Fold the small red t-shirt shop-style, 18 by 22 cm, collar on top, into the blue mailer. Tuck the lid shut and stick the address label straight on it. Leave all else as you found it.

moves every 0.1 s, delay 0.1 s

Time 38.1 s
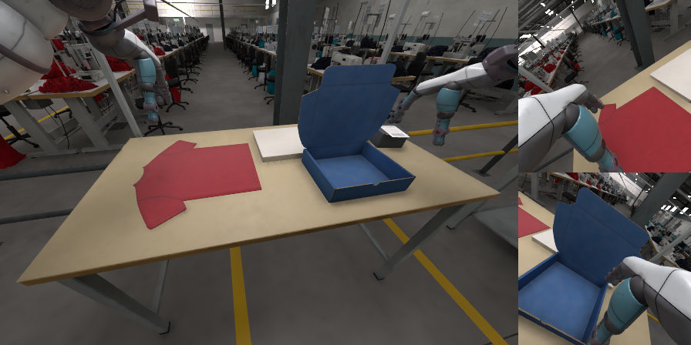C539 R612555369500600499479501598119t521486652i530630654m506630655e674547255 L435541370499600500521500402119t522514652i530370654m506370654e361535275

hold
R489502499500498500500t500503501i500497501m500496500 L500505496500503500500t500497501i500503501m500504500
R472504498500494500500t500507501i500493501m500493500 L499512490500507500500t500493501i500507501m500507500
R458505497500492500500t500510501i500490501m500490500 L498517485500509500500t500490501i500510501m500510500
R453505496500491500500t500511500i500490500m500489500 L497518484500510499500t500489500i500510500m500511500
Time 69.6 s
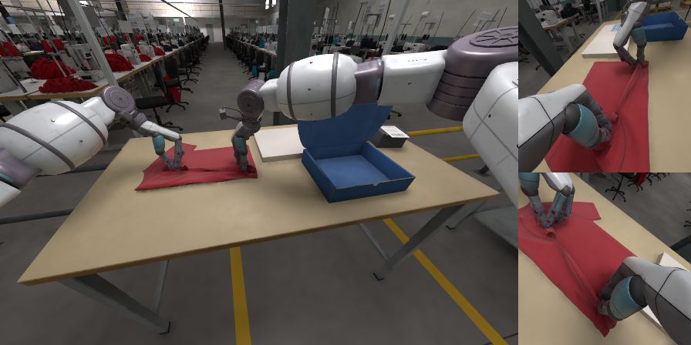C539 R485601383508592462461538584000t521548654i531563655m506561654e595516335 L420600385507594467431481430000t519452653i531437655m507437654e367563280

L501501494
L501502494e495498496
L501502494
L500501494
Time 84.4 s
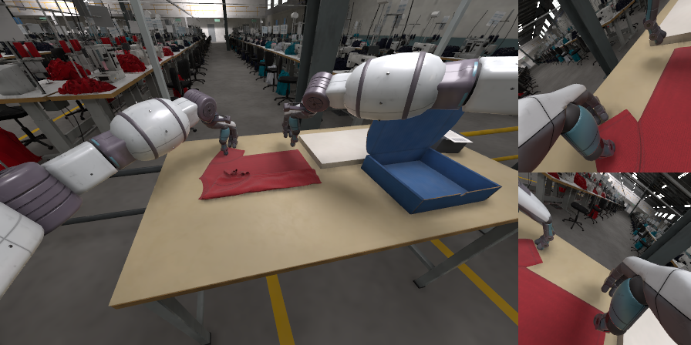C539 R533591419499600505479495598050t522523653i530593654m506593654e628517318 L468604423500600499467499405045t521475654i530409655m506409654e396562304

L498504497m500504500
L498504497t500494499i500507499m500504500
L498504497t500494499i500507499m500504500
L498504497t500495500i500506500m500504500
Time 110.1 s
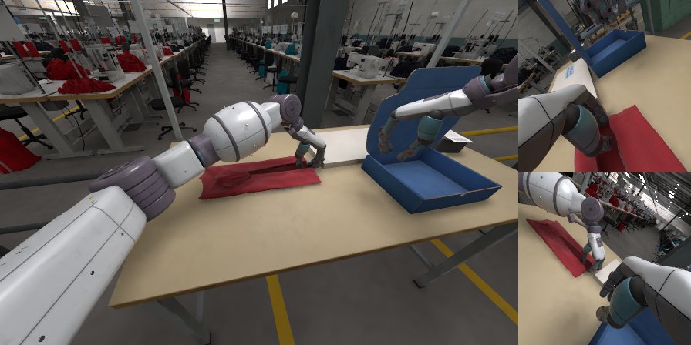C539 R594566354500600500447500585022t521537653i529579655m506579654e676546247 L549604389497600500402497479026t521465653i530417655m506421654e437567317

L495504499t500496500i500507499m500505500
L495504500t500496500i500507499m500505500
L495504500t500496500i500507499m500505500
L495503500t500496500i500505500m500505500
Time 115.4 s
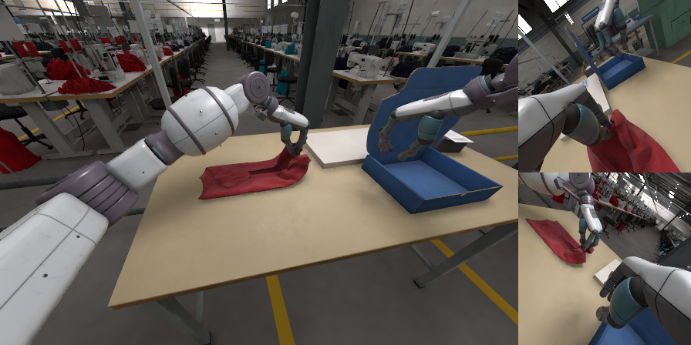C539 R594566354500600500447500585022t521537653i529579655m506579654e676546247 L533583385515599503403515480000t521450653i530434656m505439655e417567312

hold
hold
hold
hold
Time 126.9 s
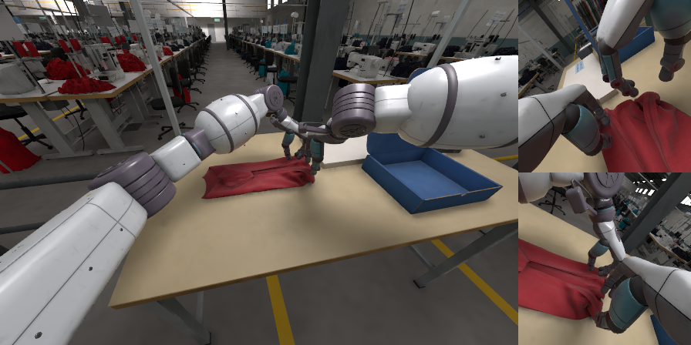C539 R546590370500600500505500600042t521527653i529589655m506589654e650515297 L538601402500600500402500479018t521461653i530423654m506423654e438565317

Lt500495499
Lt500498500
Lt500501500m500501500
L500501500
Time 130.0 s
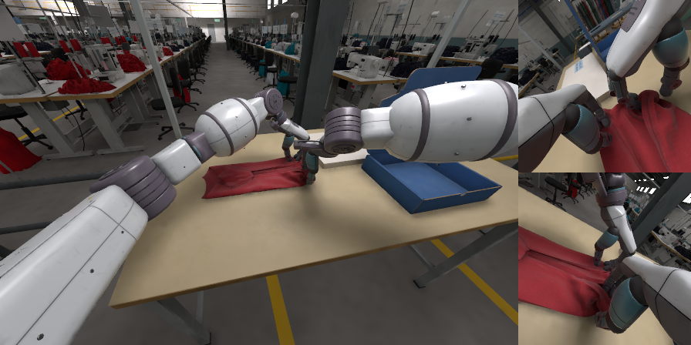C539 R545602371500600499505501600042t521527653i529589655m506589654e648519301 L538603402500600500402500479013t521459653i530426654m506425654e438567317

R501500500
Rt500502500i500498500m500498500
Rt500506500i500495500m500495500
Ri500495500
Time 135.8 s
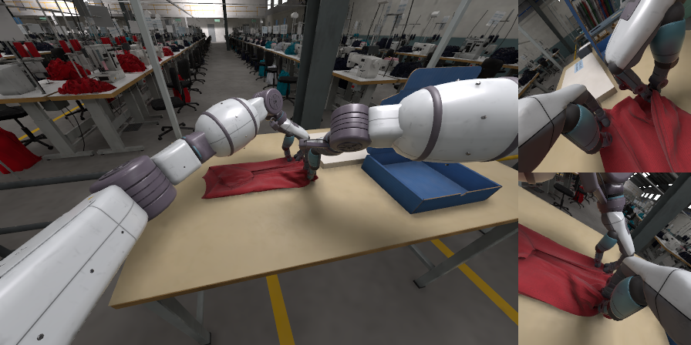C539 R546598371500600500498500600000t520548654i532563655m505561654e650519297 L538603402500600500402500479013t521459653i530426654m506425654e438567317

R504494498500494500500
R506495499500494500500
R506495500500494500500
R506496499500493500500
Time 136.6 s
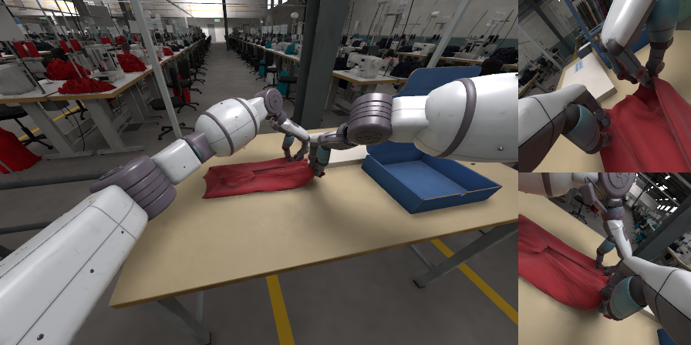C539 R549594369500600500480500598000t520548654i531563655m505561654e657521289 L538603402500600500402500479013t521459653i530426654m506425654e438567317

hold
hold
hold
hold
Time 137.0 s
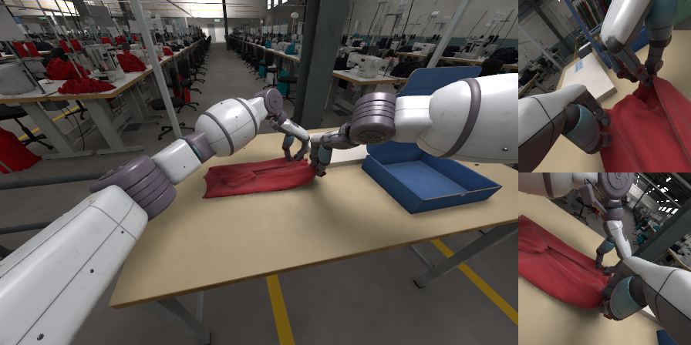C539 R550593369500600501479499598000t519548653i530563655m505561654e657521288 L538603402500600500402500479013t521459653i530426654m506425654e438567317

hold
R500502497500499500500
R500503494499498500500
R500504492499497500500
R500504492500497500500
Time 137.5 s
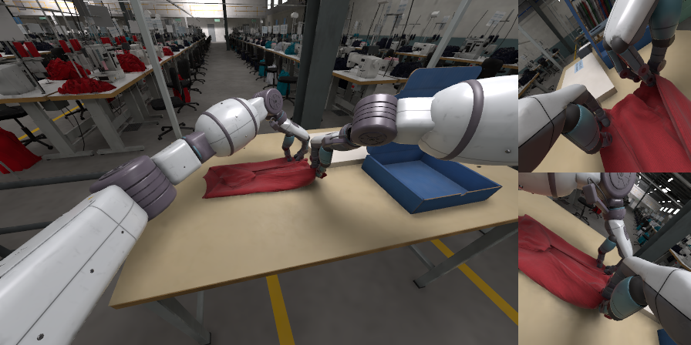C539 R550594367500600500478500597000t519548653i530563655m505561654e658522288 L538603402500600500402500479013t521459653i530426654m506425654e438567317

R500504492500497500500
R500504492
R500504493499498500500
R499504493499497500500
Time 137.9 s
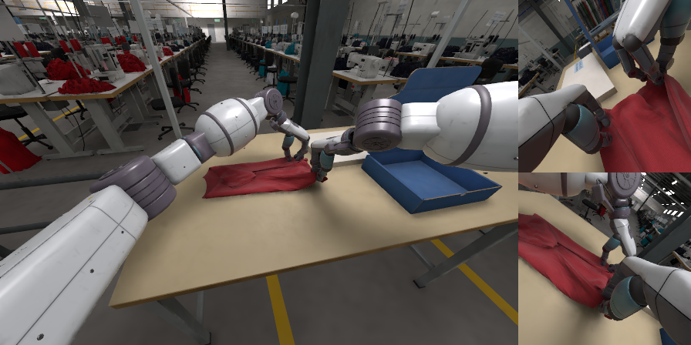C539 R550596363500600500474500597000t519548653i530563655m505561654e659523286 L538603402500600500402500479013t521459653i530426654m506425654e438567317

R499504493
R499504493500498500500
R500504493500498500500
R500505493500498500500
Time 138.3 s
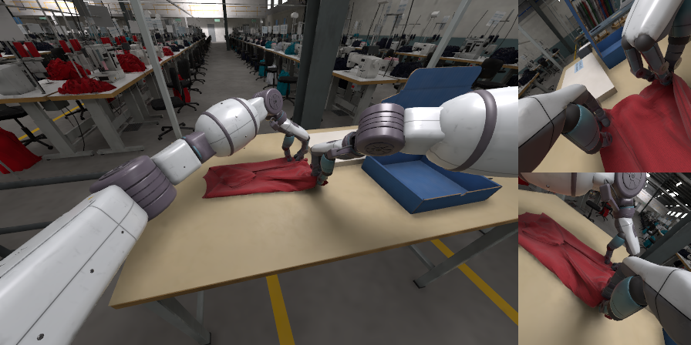C539 R550597360500600500471500596000t519548653i530563655m505561654e660524284 L538603402500600500402500479013t521459653i530426654m506425654e438567317

R500505493500498500500
R499505493500498500500
R499504493499498500500
R500504493499498500500
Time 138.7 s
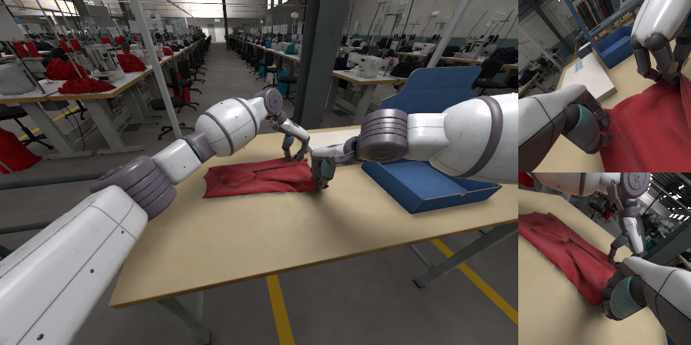C539 R550599357500600500468500595000t519548653i530563655m505561654e661525283 L538603402500600500402500479013t521459653i530426654m506425654e438567317

R500504494500498500500
R500504494500498500500
R499503496
hold
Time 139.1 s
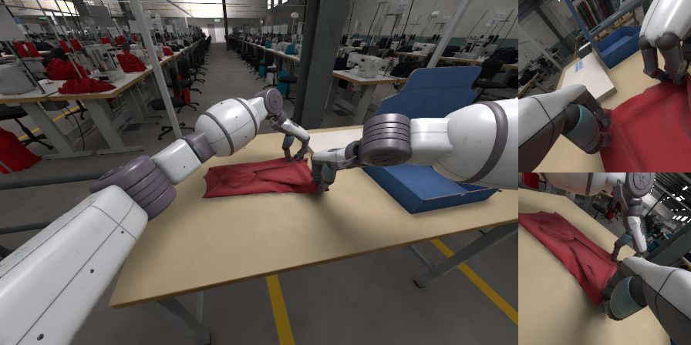C539 R550600355500600499466501594000t519548653i530563655m505561654e662526281 L538603402500600500402500479013t521459653i530426654m506425654e438567317

hold
hold
R502498503
R503496506
R503494508e500503500
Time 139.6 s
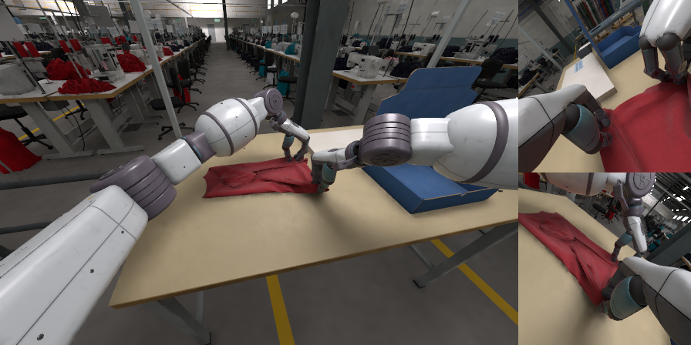C539 R550600355500600499466501594000t519548653i530563655m505561654e662526281 L538603402500600500402500479013t521459653i530426654m506425654e438567317

R502494507500500501500e502503498
R503495507
R503495508
R501497509499500500500
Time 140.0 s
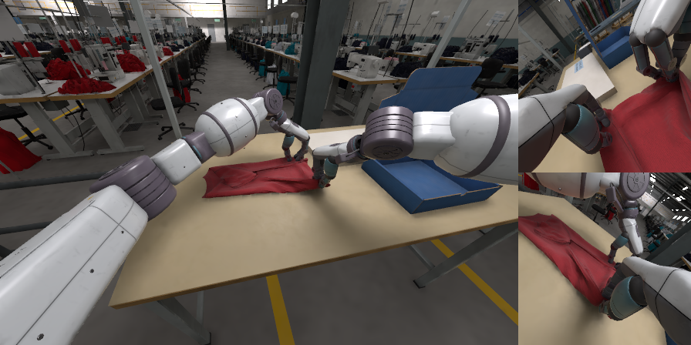C539 R551597358500600499466500594000t519548653i530563655m505561654e663527281 L538603402500600500402500479013t521459653i530426654m506425654e438567317

R500498510498500499500
R500499511497500499500
R500500510496500499500
R501499510497500499500
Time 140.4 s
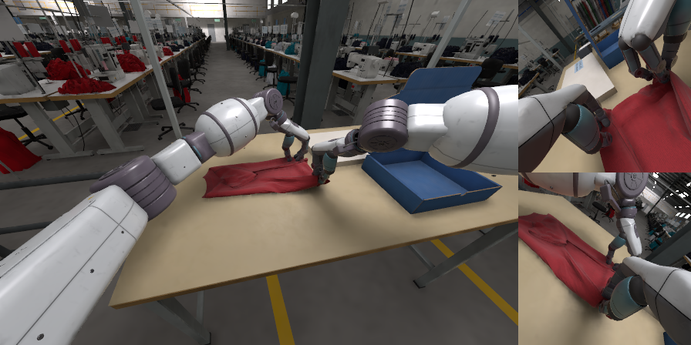C539 R551596362500600496466504594000t519548653i530563655m505561654e661525283 L538603402500600500402500479013t521459653i530426654m506425654e438567317

R501499510497500499500
R501499511497500500500
R500500511496500500500
R500502511495500499500
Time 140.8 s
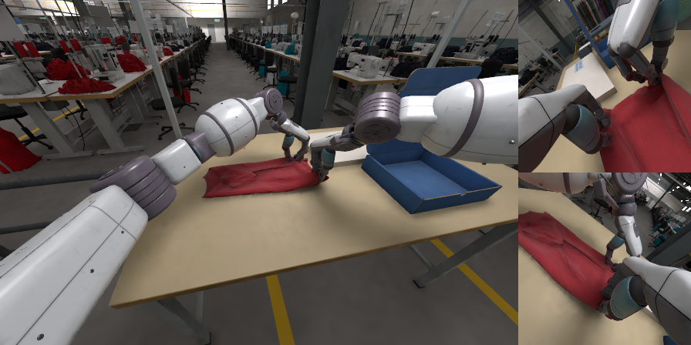C539 R551596366501600491466508594000t519548653i530563655m505561654e659522286 L538603402500600500402500479013t521459653i530426654m506425654e438567317

R499503510494500498500
R499504510494500498500 L499505501
R499505510494500499500
R499505510494500499500
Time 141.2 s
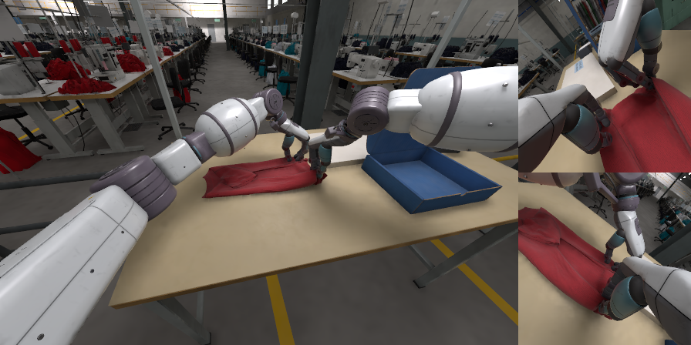C539 R551597369504598483466517592000t519548653i530563655m505561654e655519291 L538603402500600500402500479013t521459653i530426654m506425654e438567317

R499505510494500499500 L499504501
R499505510493500498500
R499506510493500498500
R498507510493500499500
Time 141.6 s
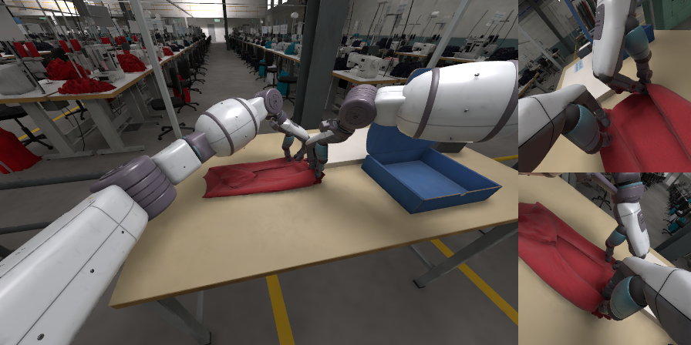C539 R551599373506596474467527590000t519549653i530563655m505561654e650517297 L538603402500600500402500479013t521459653i530426654m506425654e438567317

R498507509494500499500
R499504506496500499500
R499502503
hold
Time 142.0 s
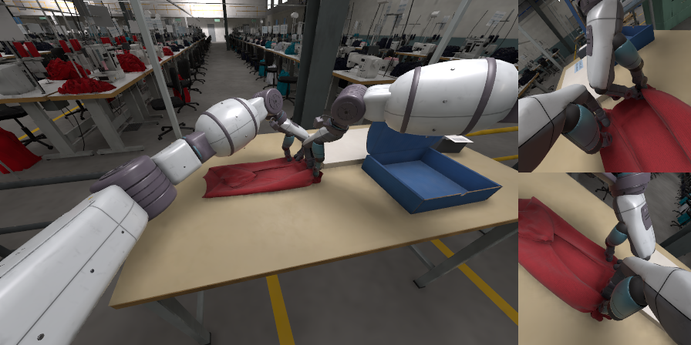C539 R550601375507594467467534588000t519549653i530563655m505561654e646516302 L538603402500600500402500479013t521459653i530426654m506425654e438567317

hold
hold
R500500501t506532487 L498500500
Rt505522491i499486494m501497497 L497496500
R500500502501500500500t503504497i500502498m500508499 L497492501
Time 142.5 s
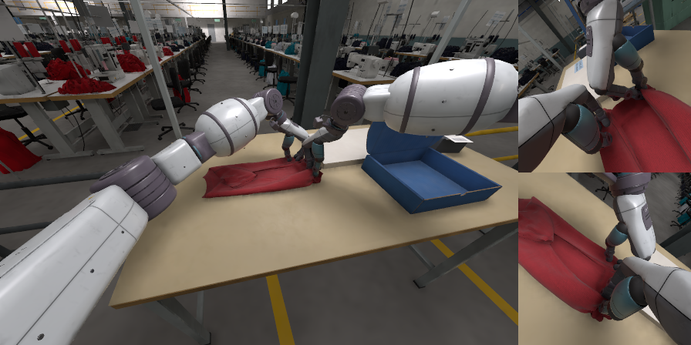C539 R550601375507594467467534588000t519549653i530563655m505561654e645516302 L538603402500600500402500479013t521459653i530426654m506425654e438566317

Rt502491500i500514501m500513500 L498490501
R500500501501500500500t503488501i501516501m500515501 L498489500
Rt502486501i500514499m500511501 L497489500
R500500501501500501500t500494500i500505499m500505501 L497489501t500502500i500497500m500498500
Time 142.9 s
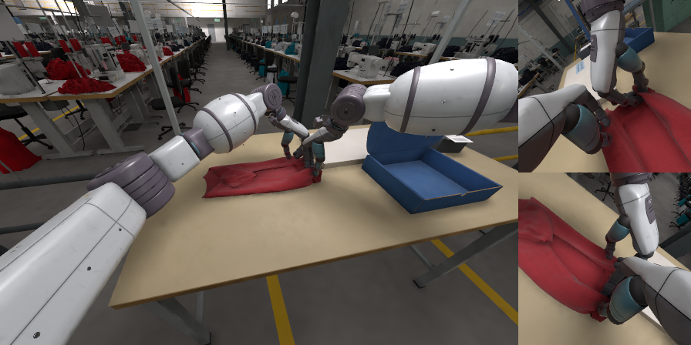C539 R550601376507594468467532589011t521543653i530575656m505574654e645516302 L537599402500600500402500479013t521459653i530426654m506425654e437565317

Rt500499500i500500499e502505499 L498490501
R500500501501500500500 L499494500t500502500
hold
Ri500499500
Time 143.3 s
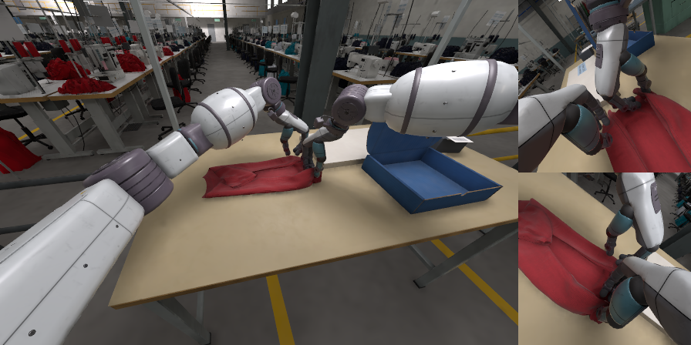C539 R550601376506595469467531589022t521537653i530579654m505579655e646517302 L536595402500600500402500479017t521461653i530423654m506423654e437563318

hold
R500500500
hold
R500500502501500500500 L495496499
R499500504503500501500 L489491498500499500500
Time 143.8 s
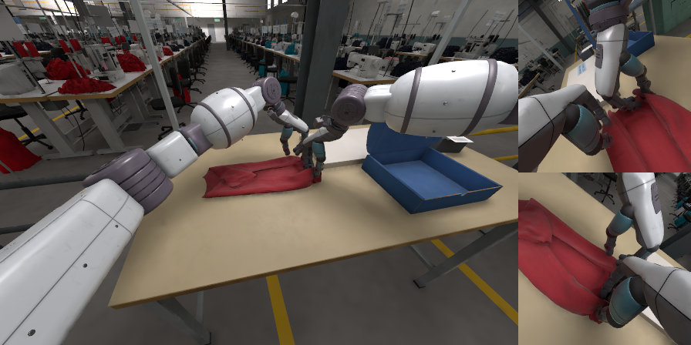C539 R550601376506595469467531589021t522537653i530578654m505579655e646517302 L536595402499600500402499479018t521461653i530423654m506423654e437563317

R498500505505500501500 L483487497500498500500
R498499505505500501500 L482487496500498500500
R499499506505500501500 L483487496500498500500
R499500506505500501500 L483487497500498499500
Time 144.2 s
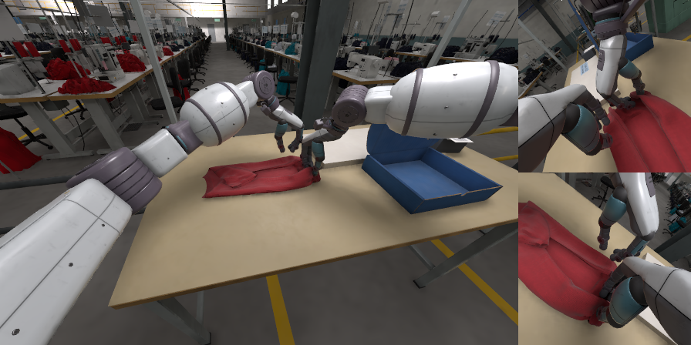C539 R549601379505597475466525591021t522537653i530578654m505579655e647517301 L529590401499600500403499477018t521461653i530423654m506423654e431562317

R499501506505500501500 L484488497500498499500
R499500506505500501500 L483488496499498500500
R498500506505500501500 L483488496
R499500506505500501500 L483487497500498500500e484492497
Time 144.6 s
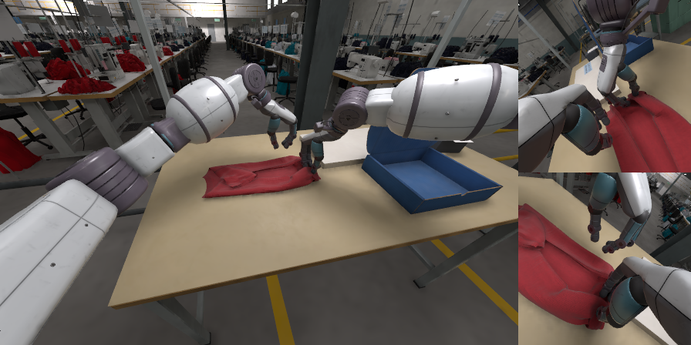C539 R549601382504598482466518592021t522537653i530578654m505579655e647517300 L522585399500600500403500474018t521461653i530423654m506423654e424561315

R498496503505498501500 L482490496500498500500
R497490501504495501500 L478493495500498500500
R497486499504494501500 L477496494499498500500
R497485499504494501500 L476496495
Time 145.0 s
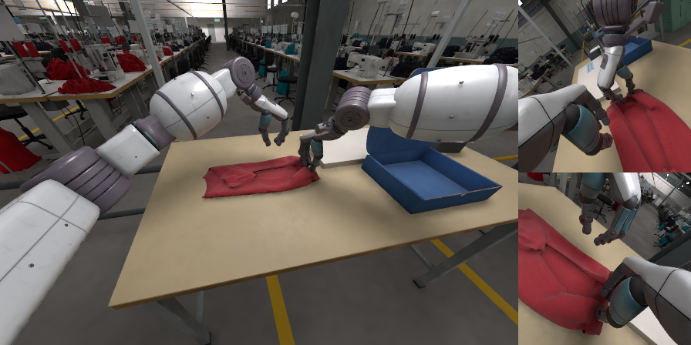C539 R547598383503599489462512592021t522537653i530578654m505579655e648518299 L514582397500600500404500471018t521461653i530423654m506423654e417559313

R496486498504493501500 L477496495500498500500
R496486498503493501500 L476497495500498500500
R497486498503493501500 L476497494500498500500
R497485499504493502500e506503494 L477497494e480498492
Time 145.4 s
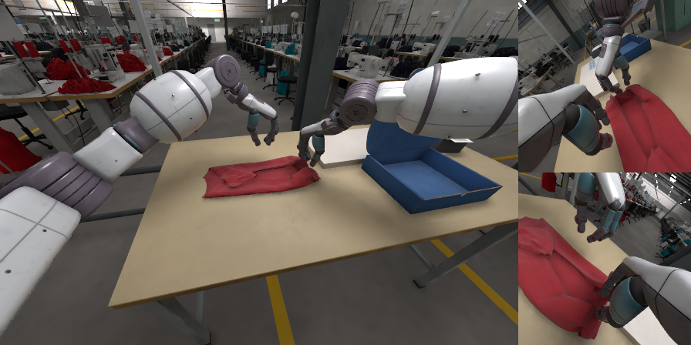C539 R546592383502600494453506588021t522537653i530578654m505579655e650517297 L504580395500600500405500468018t521461653i530423654m506423654e408560310

R497485499504493502500e506503493 L477496495499498500500
R497486499503494501500e504501495 L477496495499498500500
R498490499502496501500 L483498496
hold
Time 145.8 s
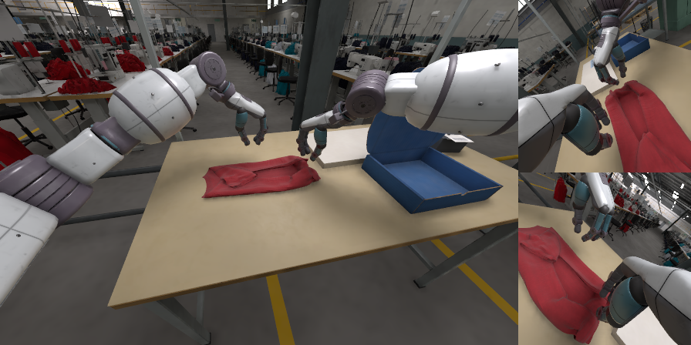C539 R545586382500600500445501583021t522537653i530578654m505579655e652517294 L495578393500600500406500466018t521461653i530423654m506423654e400560306

hold
hold
hold
hold
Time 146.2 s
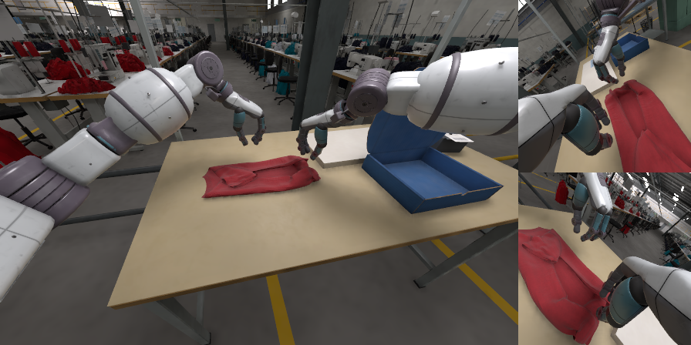C539 R545585382500600500444500583021t522537653i530578654m505579655e652517294 L494578392500600500406500466018t521461653i530423654m506423654e399560305

hold
R499499499
L500500500
hold
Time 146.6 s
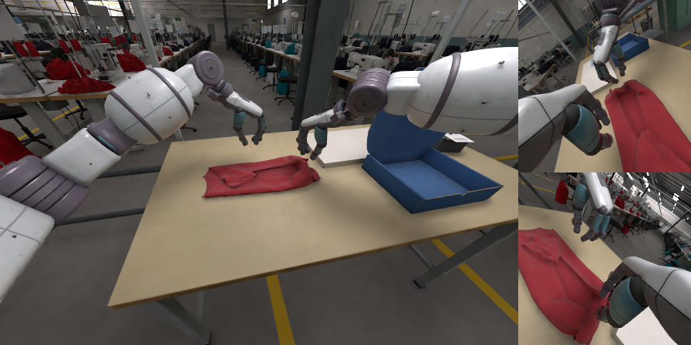C539 R544585382500600500444500583021t522537653i530578654m505579655e653517294 L494578392500600500406500466018t521461653i530423654m506423654e399560306

hold
R485498495500493500500t500498500i500503500m500502500 L490501497500499500500t500503500i500497500m500497500
R470496489500486500500t500494500i500506500m500506500 L479501495500498500500t500506500i500494500m500493500
R460494485500482500500t500491500i500509500m500509500 L472501494500498500500t500509500i500491500m500490500
R460493485500482500500t500489500i500510500m500510500e485495517 L473501494t500511500i500489500m500489500
